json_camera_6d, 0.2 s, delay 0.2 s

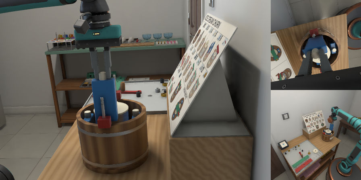R -86 -44 768, 7 95 32, -99 4 10, 19. Camera 1284, -7 -95 -32
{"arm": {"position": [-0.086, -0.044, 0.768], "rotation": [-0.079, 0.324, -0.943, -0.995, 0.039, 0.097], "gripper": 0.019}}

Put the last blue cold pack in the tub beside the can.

{"arm": {"position": [-0.083, -0.002, 0.781], "rotation": [-0.079, 0.332, -0.940, -0.994, 0.041, 0.098], "gripper": 0.000}}
